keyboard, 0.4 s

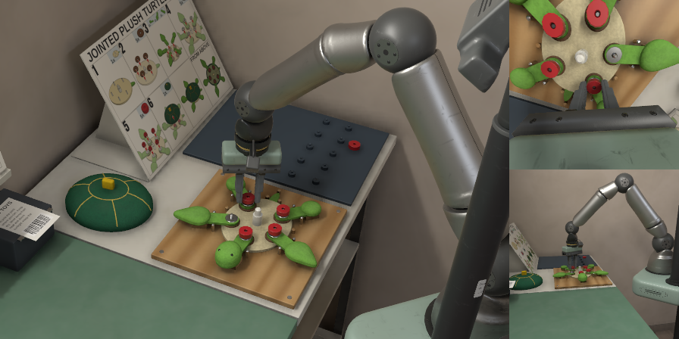R 56 1068 1310, 0 100 0, -100 0 -9, 25. Base. Camera 1104, 4 61 79, 100 -6 0

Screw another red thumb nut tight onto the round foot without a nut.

> e46 x25
